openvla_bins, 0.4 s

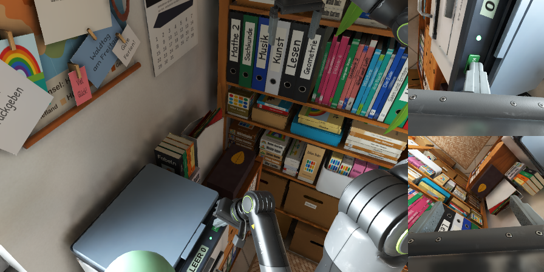R 239 -269 803, 2 74 67, -96 20 -20, 110. L 42 268 915, -47 46 76, -83 -52 -20, 0. Camera 1105, -2 -74 -67

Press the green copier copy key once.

127 128 128 128 128 128 255 140 101 107 128 129 127 76
